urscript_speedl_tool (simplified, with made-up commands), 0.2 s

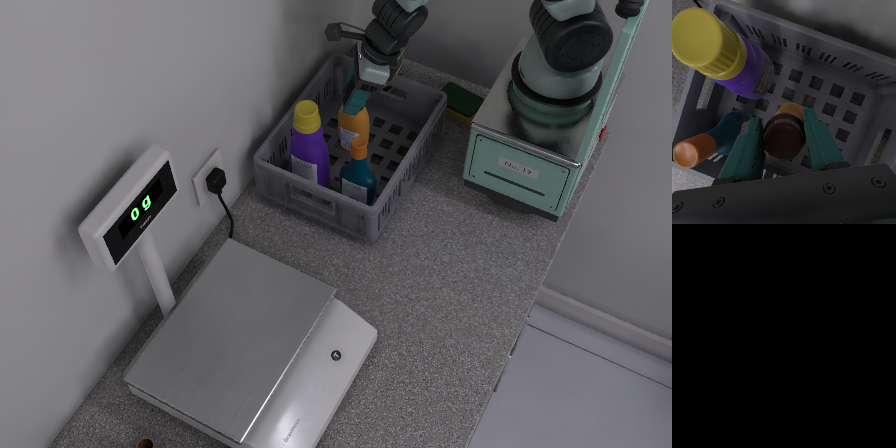R 15 1134 1082, -37 93 -1, -4 0 100, 41. Camera 1334, -1 82 57, 100 1 0

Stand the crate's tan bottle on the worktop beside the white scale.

speedl(in_tool([0.048, -0.010, -0.115, 0.00, 0.00, 0.00]), a=5)
rq_move(169)
